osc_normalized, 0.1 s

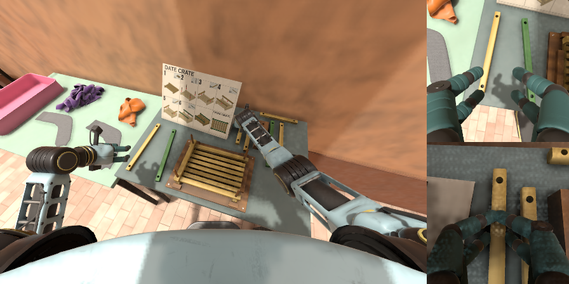R 662 -164 829, 54 -14 -83, -25 -97 0, 0, tips 19 -7 127, 19 3 126, -19 16 130, -19 -16 130. L 402 360 985, 57 -9 -82, -15 -99 0, 37, tips 19 27 131, 19 -27 131, -19 -28 131, -19 27 131. Base. Head 0 57. Camera 123 1 1488, 54 0 -84, 0 -100 0

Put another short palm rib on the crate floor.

[-0.021, -0.022, 0.054, 0.000, 0.000, 0.000, 1.00, 0.000, 0.000, 0.000, 0.000, 0.000, 0.000, 0.000, 0.000, 0.000, 0.000, 0.000, 0.000, 0.000, 0.000, 0.000, 0.000, 0.000, 0.000, 0.33, 0.000, 0.000, 0.000, 0.000, 0.000, 0.000, 0.000, 0.000, 0.000, 0.000, 0.000, 0.000, 0.000, 0.000, 0.000, 0.000, 0.000]
